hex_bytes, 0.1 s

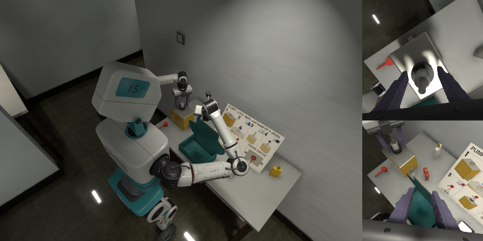R 135 895 785, -1 87 50, 98 10 -15, 42. L 7 1061 1048, -1 100 0, 94 1 33, 68. Base. Camera 1252, 0 76 65, 100 0 0

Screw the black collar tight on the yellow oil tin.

800800800800800800ABD8008008148097FB598783800800800
